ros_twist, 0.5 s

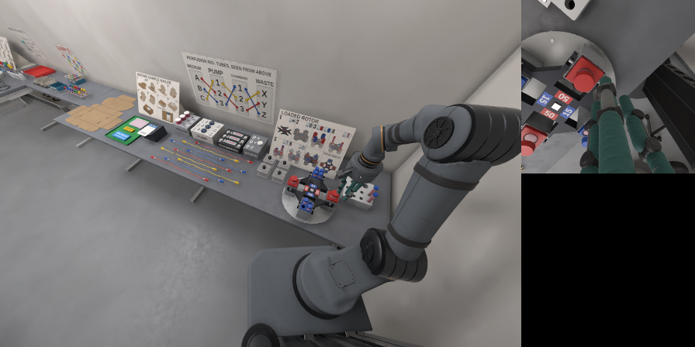R 383 -209 995, -2 2 -100, -56 -83 -1, 29. Base. Camera 15 165 1631, 61 -3 -79, -5 -100 0

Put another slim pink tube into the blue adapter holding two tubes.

twist: {linear: {x: 0.033, y: -0.218, z: -0.044}, angular: {x: 0.00, y: -0.01, z: -0.04}}
gripper: {position: 0.029}
cmd_vel: {linear: {x: 0.000, y: 0.000}, angular: {z: 0.000}}
